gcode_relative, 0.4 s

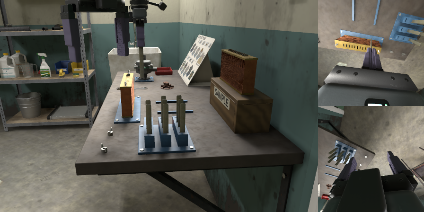R 463 2 315, 0 0 -100, 0 -100 0, 94. L 132 371 287, 0 0 -100, 77 -64 -1, 2. Base. Camera 903 -254 374, -69 64 -33, 68 73 -2

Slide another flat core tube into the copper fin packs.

T2 G91 G1 X-85.8 Y9.1 Z3.2 A0.0 B0.0 C0.0 S4.1
